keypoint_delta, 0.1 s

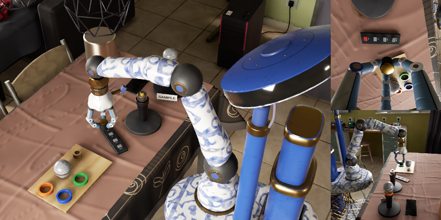R -224 1222 1251, -1 100 0, 5 0 -100, 25, tips 0 -18 146, 19 12 146, -18 11 145. Base. Camera 2109, 0 68 73, 100 0 0

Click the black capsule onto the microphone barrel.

R531469533504500495498500504t500532479i461476467m536479469 B500500500
